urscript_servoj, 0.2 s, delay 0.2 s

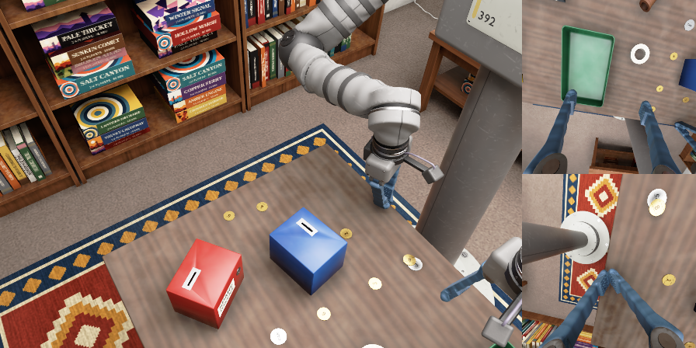R joints 48 19 -74 117 108 -132 27, 333 3 14, -9 4 -99, 94 34 -7, 0. L joints 89 64 -90 115 -125 108 -164, 463 322 159, 0 0 -100, 0 -100 0, 124. Camera 846 367 790, -33 -56 -76, -84 54 -3
servoj([0.8383, 0.3243, -1.2862, 2.0333, 1.8782, -2.3016, 0.4680]) # right
rq_move(255) # right
servoj([1.5570, 1.1221, -1.5760, 1.9997, -2.1897, 1.8921, -2.8690]) # left
rq_move(0) # left

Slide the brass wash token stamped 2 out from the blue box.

servoj([0.8551, 0.3310, -1.3121, 2.0835, 1.8458, -2.3008, 0.5524]) # right
rq_move(199) # right
